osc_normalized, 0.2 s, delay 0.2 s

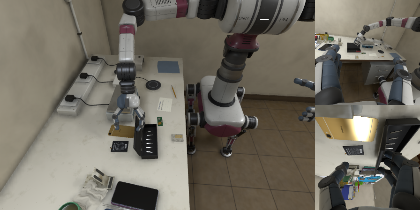R 558 -554 88, 51 7 -86, -13 99 0, 88, tips 0 -56 145, 23 49 147, 0 49 147, -23 34 147. L 558 49 305, -22 -97 -9, -97 21 12, 126, tips 0 76 145, 23 -74 147, 0 -74 147, -23 -74 147. Camera 1028 -404 701, -70 -5 -71, -7 100 1

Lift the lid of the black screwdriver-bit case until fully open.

[0.000, 0.000, 0.000, 0.000, 0.000, 0.000, -0.94, 0.000, -0.070, 0.000, 0.000, 0.201, -0.071, 0.000, 0.090, -0.005, 0.000, 0.237, -0.072, 0.000, 0.000, 0.000, 0.000, 0.000, 0.000, -1.00, 0.000, 0.000, 0.000, 0.000, 0.000, 0.000, 0.000, 0.000, 0.000, 0.000, 0.000, 0.000]
